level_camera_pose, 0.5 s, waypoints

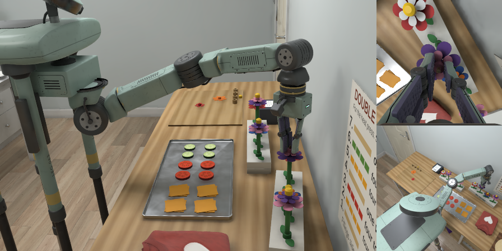R 241 475 913, 0 100 -1, 72 -1 -70, 14. Base. Camera 1479, -3 40 92, 100 7 0
R560619478500600499572499430014 B500500500

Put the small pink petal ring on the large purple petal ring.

R560619478500600499563499423012
